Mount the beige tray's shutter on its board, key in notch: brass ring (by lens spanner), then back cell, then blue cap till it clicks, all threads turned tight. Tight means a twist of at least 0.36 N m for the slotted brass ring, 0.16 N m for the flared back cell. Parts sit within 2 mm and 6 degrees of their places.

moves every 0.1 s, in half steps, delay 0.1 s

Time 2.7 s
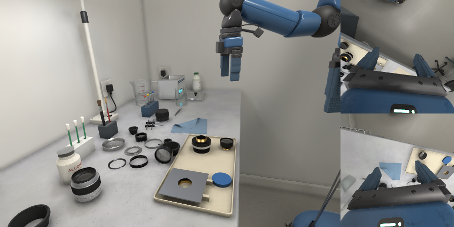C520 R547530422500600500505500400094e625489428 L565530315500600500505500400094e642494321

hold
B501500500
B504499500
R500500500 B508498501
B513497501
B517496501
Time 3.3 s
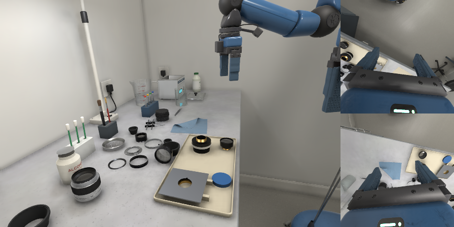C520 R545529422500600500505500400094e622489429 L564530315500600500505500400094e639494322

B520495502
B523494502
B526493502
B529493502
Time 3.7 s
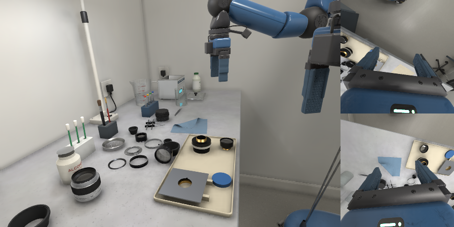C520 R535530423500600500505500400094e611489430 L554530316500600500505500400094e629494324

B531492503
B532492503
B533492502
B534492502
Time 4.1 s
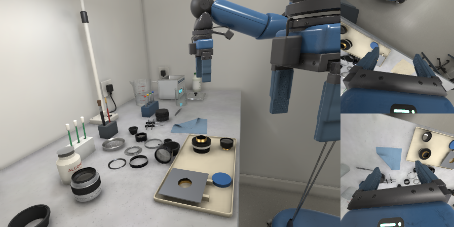C520 R521530425500600500506500400094e596489433 L540530318500600500506500400094e615494326

B535491503
B534491503
B533492503
B532492502
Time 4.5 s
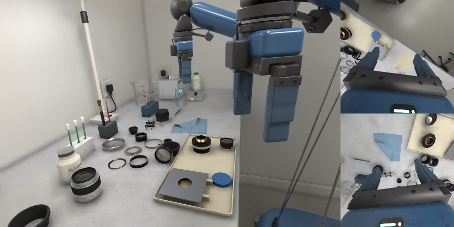C520 R505530426500600500507500400094e580489435 L525530320500600500507500400094e600494329

B530492502
B528493502
B525494502
B522495502
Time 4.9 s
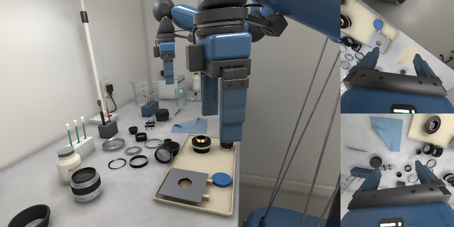C520 R491530428500600500508500400094e567489437 L512530322500600500508500400094e587494331

B519496502
B515496501
B511497501
B507498501
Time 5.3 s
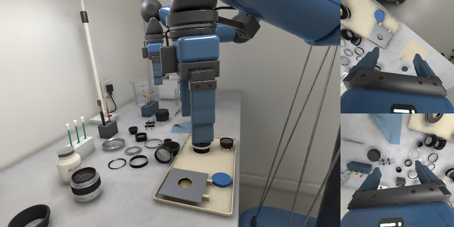C520 R482530428500600500508500400094e560489438 L504530322500600500508500400094e580494332

hold
hold
hold
L503498499
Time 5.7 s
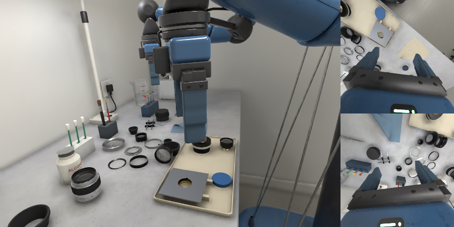C520 R481530428500600500508500400094e559489438 L503530322500600500508500400094e579494332

hold
hold
L498510508500504500460
L501520516500508500460
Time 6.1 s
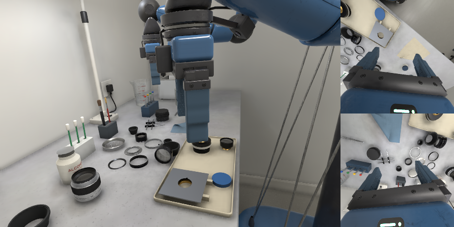C520 R482530428500600500508500400094e559489438 L503530322500600500508500400094e580494332

L502534530500512500460
L500550543500518500500
L501566555500524500500
L501576564500526500467
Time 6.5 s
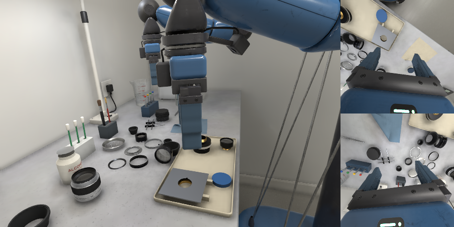C520 R482530428500600500508500400094e559489438 L503539330500600500496500400073e582494334

L499580567502528501500
L498578564502528501500
L500570556499526502500
L500556547499522502500
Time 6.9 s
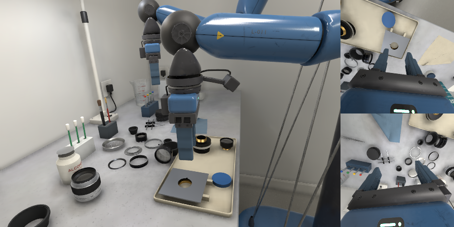C520 R482530428500600500508500400094e559489438 L503557345501600500475500403047e582495338

L501538534502514501500
L501522521502508501500
L500510509
hold
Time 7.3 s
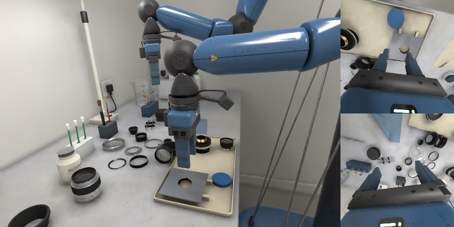C520 R482530428500600500508500400094e559489438 L503565351500600500466500406047e581494339

L500500500
hold
hold
L502506501
L502516501
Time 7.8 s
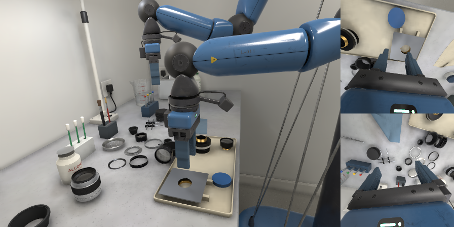C520 R482530428500600500508500400094e559489438 L503566351500600500466500406047e581494339

L501530498500502500500
L501540498
L500538500
L500530500
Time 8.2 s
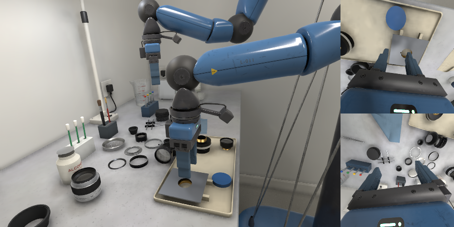C520 R482530428500600500508500400094e559489438 L503574351500600500465500406047e580494339

L500518500
L502508501500500500480
L500502500
L500502500
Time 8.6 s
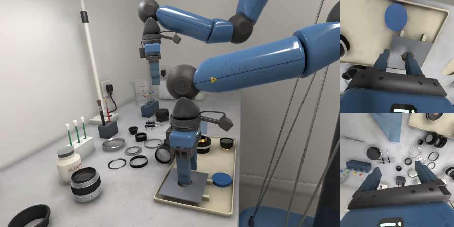C520 R482530428500600500508500400094e559489438 L503576351500600500465500406047e579493339

hold
hold
hold
hold
hold
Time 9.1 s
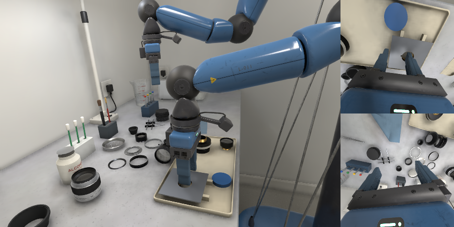C520 R482530428500600500508500400094e559489438 L503577351500600500465500406041e579493339

hold
hold
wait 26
L505496512500502500500
L511490526500506500500
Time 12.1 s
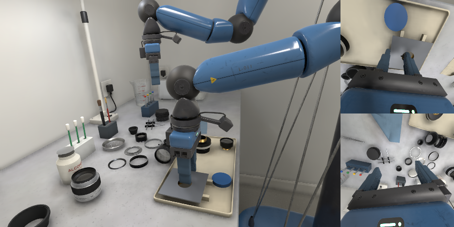C520 R482530428500600500508500400094e559489438 L503576351500600500465500406038e579493340

L521482547500510500500
L529474566500512500500
L536468584500516500500
L542466593500520500500
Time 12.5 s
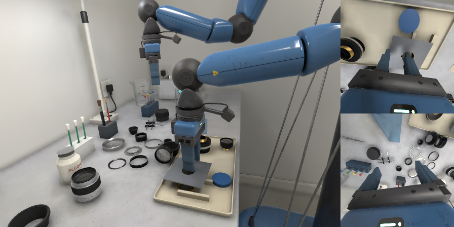C520 R482530428500600500508500400094e559489438 L509572364500600500457500410038e584495342

L543466596501520498500
L543468596501520498500
L536476584502518501500
L529490566502514501500
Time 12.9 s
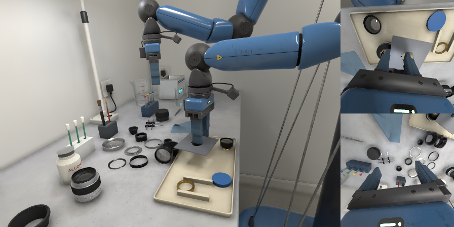C520 R482530428500600500508500400094e559489438 L518565385500600499444499417038e587495347

L520504544501510498500
L511514526
L503516511
L501512503
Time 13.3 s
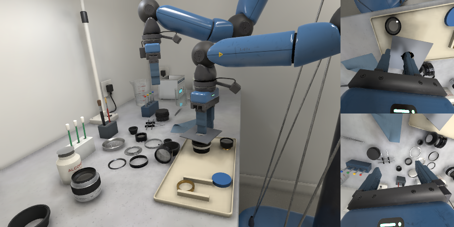C520 R482530428500600500508500400094e559489438 L522566393500600500439500421038e587495349

L500506500
hold
hold
hold
hold
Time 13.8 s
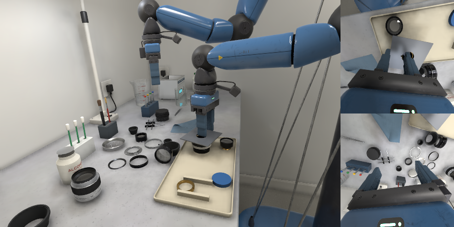C520 R482530428500600500508500400094e559489438 L522568393500600500439500421038e586495349

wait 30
L500502500
L500504500
L500504500
L502504501500500500510
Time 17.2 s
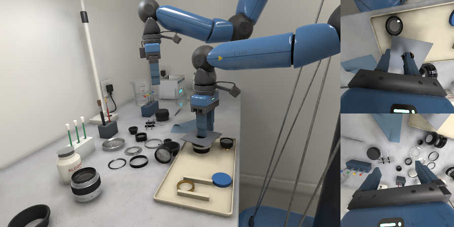C520 R482530428500600500508500400094e559489438 L521568393500600500439500421038e586494349

L502502501500500500508
hold
hold
hold
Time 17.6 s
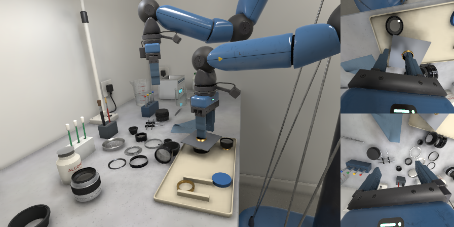C520 R482530428500600500508500400094e559489438 L522569394500600500439500421047e586494349

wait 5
L501498498
hold
hold
hold
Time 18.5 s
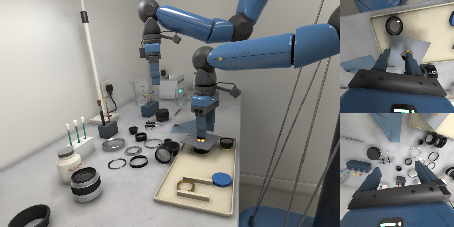C520 R482530428500600500508500400094e559489438 L522569393500600500439500421046e586495349

L500496496500496500500
L497490489500488500507
L488488471500472500500
L479490453500454500500
L472494432500434500500
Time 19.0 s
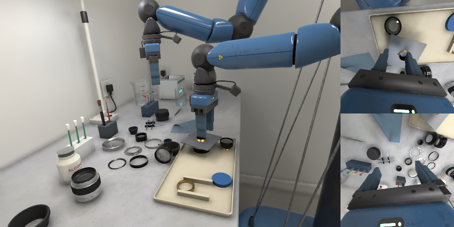C520 R482530429500600500508500400094e559489438 L520567389500600500453500412053e587495347

L467496416500418500500
L462500407500410500500
L459500405497406501500
L461500406497406501500
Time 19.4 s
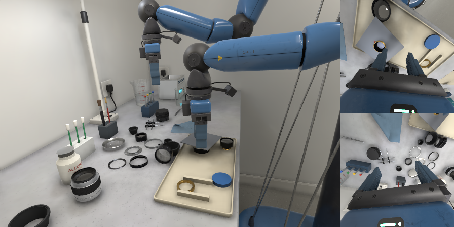C520 R482530428500600500508500400094e559489438 L512566370500600500515500401053e586495342

L462502408500408500500
L465502419500418500500
L471500434497432501500
L480500451497452501500
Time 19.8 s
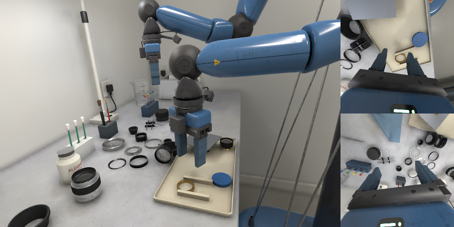C520 R482530428500600500508500400094e559489438 L504567351500600500573500431053e581494339

L489500469500472500500
L496500487500486500500
hold
hold
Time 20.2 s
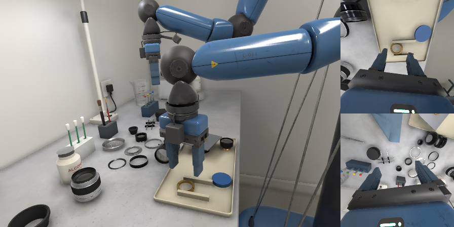C520 R482530428500600500508500400094e559489438 L502567345501600500585500447053e580494338

hold
hold
L500508500
L499518502
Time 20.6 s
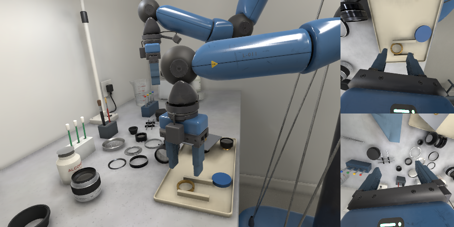C520 R482530428500600500508500400094e559489438 L502567345500600500585500447053e580494338

L499532502
L499542502
L502542501
L502534501
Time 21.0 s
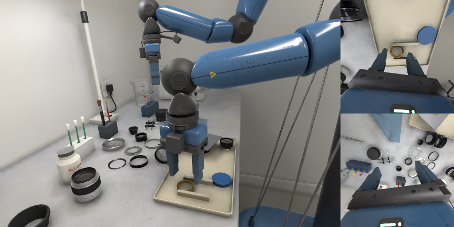C520 R482530428500600500508500400094e559489438 L501575345501600500585500447053e577493338

L500520500
L500508500499502502478
hold
L503502499500500500500
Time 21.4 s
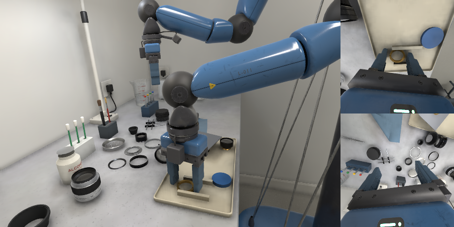C520 R482530428500600500508500400094e559489438 L502579345500600500584500446053e576493338

hold
L500500500
hold
hold
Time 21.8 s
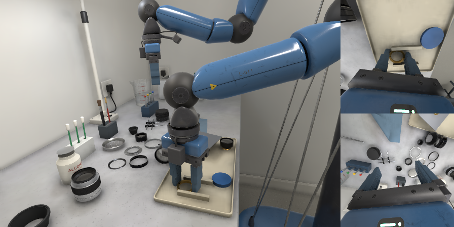C520 R482530428500600500508500400094e559489438 L502579345500600500584500446042e576493338

hold
hold
R509508496495504504460 L500496500
R519518489489510508460 L500490500
R532532481480518512460 L500480500
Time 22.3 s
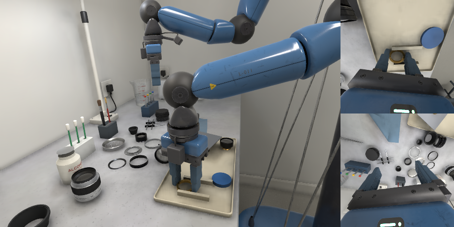C520 R483532427497600496505496400094e563491438 L502578345500600500584500446042e577493338

R545546474471524517500 L502470501500498500500
R558560467460530520460 L505460507500492500500
R567566462454534524460 L509454518500484500500
R570566460451536522462 L514458539500466500500
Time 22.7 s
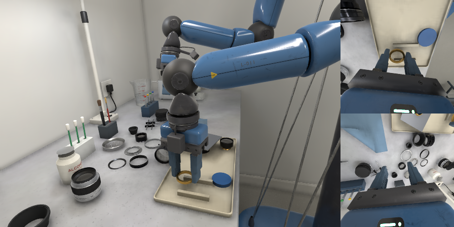C520 R495545420479594471485468406041e587497442 L502570347500600500588500452042e580494338

R570564460448534518500 L520470557500448500500
R569564461445532515500 L528486577500430500500
R567562462446530513500 L532498591500416500500
R559556467452524511500 L533502598501410498500
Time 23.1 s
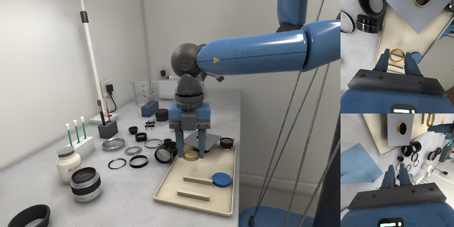C520 R511559411459573445470432433017e612497442 L508566364500600499600500501042e584495342

R551548475458520508500 L533504598503410499500
R538534483469516504500 L530504590502418501500
R524522488479510502500 L526502576500428500500
R513512493 L518502557500444500500
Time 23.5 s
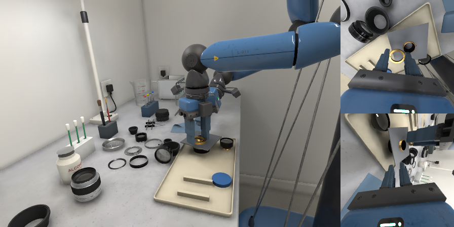C520 R519567407449556435466417456017e619495441 L515567383500600499580500559042e584494347

R504504497497500501500 L513502536502464501500
L507500517502482501500
hold
hold
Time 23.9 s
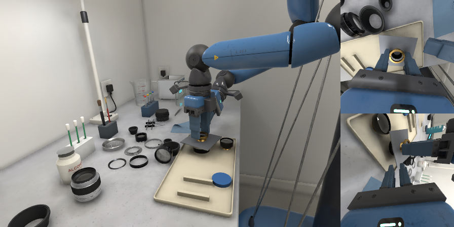C520 R520567407449555434467416457017e620495441 L517567388500600500569500572042e584494348

L500500500
hold
R499502497
R497506492 L500502500
R493510487 L500506500
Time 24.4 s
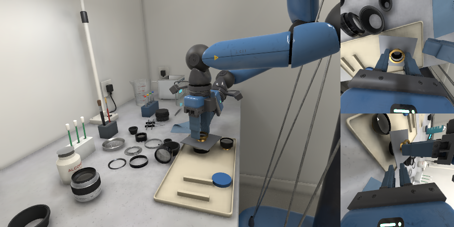C520 R520568406449555434467416457017e619496441 L516567388500600500569500572042e584494349

R487514482 L500510500
R487514482498500499500 L500510500
R491512486 L498506499
R493508492500500500483 L500504500
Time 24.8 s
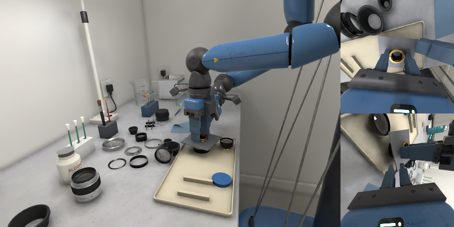C520 R517571402449554433466416457017e615496443 L516569388500600500569500572042e584494349

R496506494 L500502500500500500500
R499504497
hold
hold
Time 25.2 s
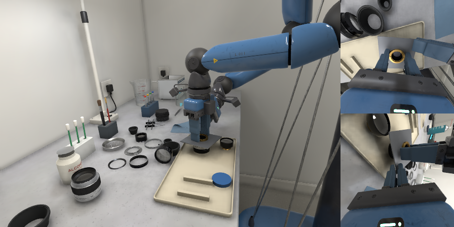C520 R516571402449554433467416457006e614497443 L516569388500600500569500572042e584494349

hold
hold
hold
L502502501500550500500
L504502502500600500500
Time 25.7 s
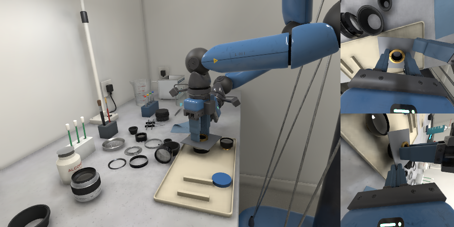C520 R516571402448554433467416458006e614497443 L516569388500600500573500569042e584494349

L504502502500616500500
L504502500500618500500
L504502500499618502500
L504502500500618500500
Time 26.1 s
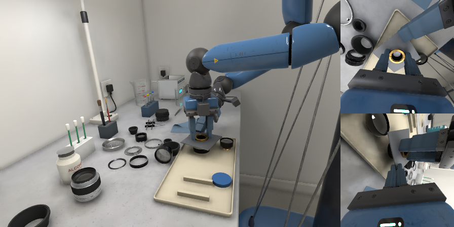C520 R516571402449554433467416458006e614497443 L517569389500600500599500488042e584494349

L504502497500616500500
L504502497500616500500
L504502497500616500500
L502502496500618500500
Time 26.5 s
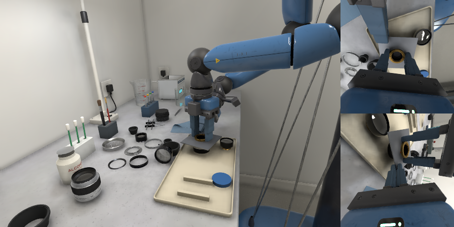C520 R516571402448554433467416458006e614497443 L518569388500600500552500415042e585494348

L502502496500618500500
L500502496500616500500
L499502497500616500500
L499502497500616500500
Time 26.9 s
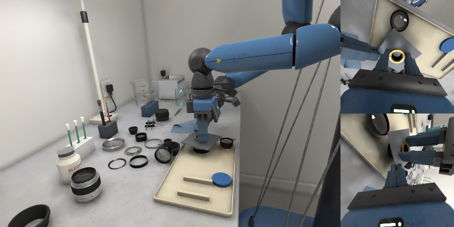C520 R516571402448554433467416458006e614497443 L518569387500600500466500406042e586495348

L499502497500618500500
L496502498501618498500
L496502498500616500500
L497502501500616500500
